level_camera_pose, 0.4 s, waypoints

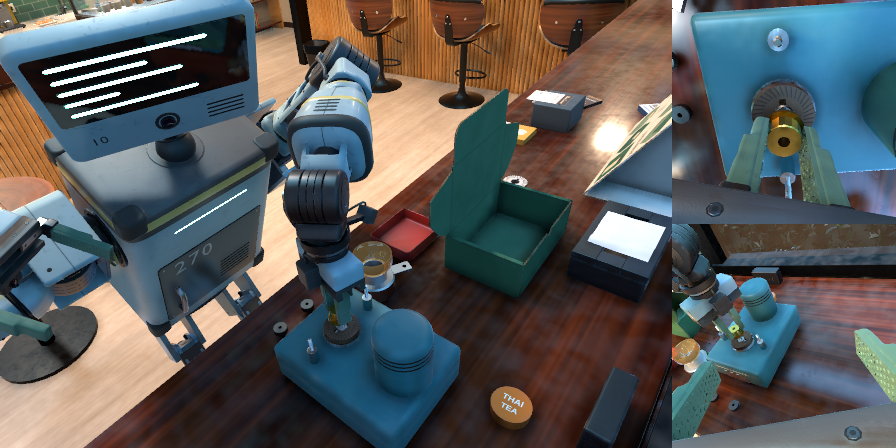R -347 328 365, 89 42 -15, -19 7 -98, 110. L -59 513 465, 0 100 -2, 52 -2 -85, 26. Base. Camera 650, -7 60 80, 99 12 0
R413582341589542485481507402110 L485628366500600498552498415026 B500500500

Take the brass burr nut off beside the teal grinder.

L474621366504598481537481409019
